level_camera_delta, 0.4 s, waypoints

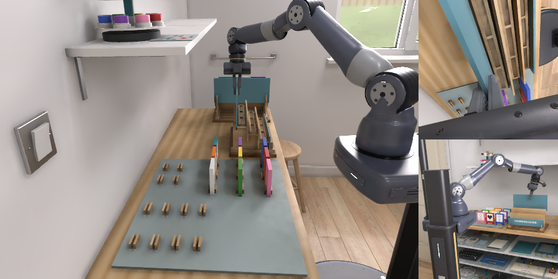R 107 352 1286, -2 96 -26, 100 0 -8, 4. Base. Camera 581, -1 40 91, 100 2 0

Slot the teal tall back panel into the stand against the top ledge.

R501509500500500500496 B500500500
